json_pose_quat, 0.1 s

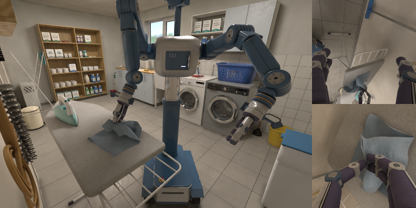R 527 -337 979, 41 -36 -83, -88 7 -47, 0, tips 0 -4 143, 12 12 148, -12 13 148. L 729 127 1012, 20 -57 -79, 75 -43 50, 126, tips 0 75 145, 12 -74 147, -12 -74 147. Camera 1152 -136 1296, -94 -1 -34, -1 100 0
{"right": {"position": [0.527, -0.337, 0.979], "rotation": [0.043, -0.618, 0.732, -0.285], "gripper": 0.000, "thumb": [0.000, -0.004, 0.143], "index": [0.012, 0.012, 0.148], "middle": [-0.012, 0.013, 0.148]}, "left": {"position": [0.729, 0.127, 1.012], "rotation": [0.319, 0.845, 0.428, -0.040], "gripper": 0.126, "thumb": [0.000, 0.075, 0.145], "index": [0.012, -0.074, 0.147], "middle": [-0.012, -0.074, 0.147]}}

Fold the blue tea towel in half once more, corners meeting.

{"right": {"position": [0.510, -0.324, 0.965], "rotation": [0.019, -0.588, 0.761, -0.273], "thumb": [0.000, 0.000, 0.141], "index": [0.012, 0.010, 0.147], "middle": [-0.012, 0.010, 0.147]}, "left": {"position": [0.730, 0.128, 1.012], "rotation": [0.319, 0.844, 0.428, -0.041]}}
